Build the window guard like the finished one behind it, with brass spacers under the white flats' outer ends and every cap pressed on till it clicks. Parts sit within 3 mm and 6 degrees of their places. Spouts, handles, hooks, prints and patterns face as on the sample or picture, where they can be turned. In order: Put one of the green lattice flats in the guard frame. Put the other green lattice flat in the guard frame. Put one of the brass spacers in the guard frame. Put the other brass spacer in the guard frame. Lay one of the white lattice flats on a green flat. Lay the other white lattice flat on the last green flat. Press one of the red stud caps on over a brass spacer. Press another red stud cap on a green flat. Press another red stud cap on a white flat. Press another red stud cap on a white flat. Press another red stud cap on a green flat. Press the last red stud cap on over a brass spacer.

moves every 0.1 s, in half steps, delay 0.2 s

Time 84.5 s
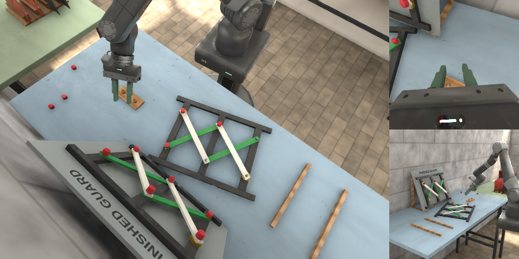C566 R442663348487578439402500522036e502540404

R398500522498522502500
R396502522498522502500
R398504522497524504500
R400508524497524504500
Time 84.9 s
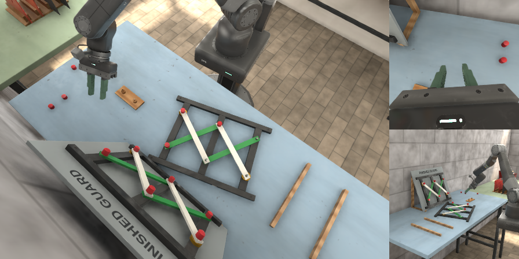C566 R418663353477577441407501537036e492545405

R400512524498522502500
R404518521498522502500
R421524517498518502500
R444524512500514502500
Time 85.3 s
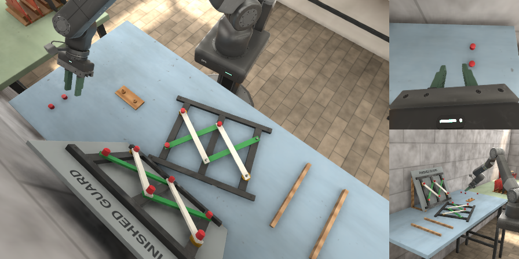C566 R395666358466576444415501552036e482553405

R473514508500508502500
R493502503
hold
hold
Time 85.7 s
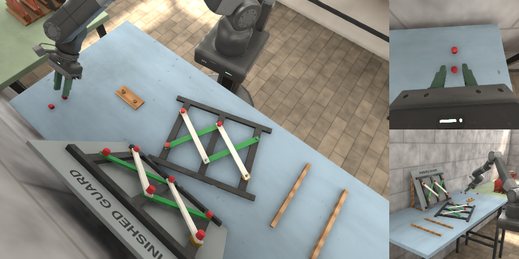C566 R385670360461575447420501559036e474560405

hold
hold
R506496501
R506496499
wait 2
